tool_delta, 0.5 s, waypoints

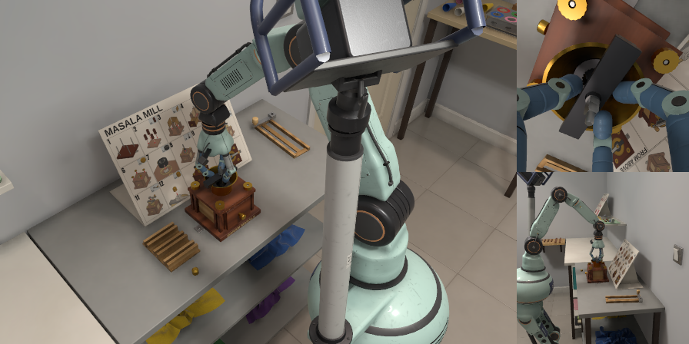R -95 891 945, 3 100 -3, -70 4 71, 29, tips 0 -29 147, 15 10 145, -18 10 145. Base. Camera 1049, 1 68 73, 100 -2 0

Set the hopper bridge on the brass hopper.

R500500500500500500515t500498500i511505502m493505501
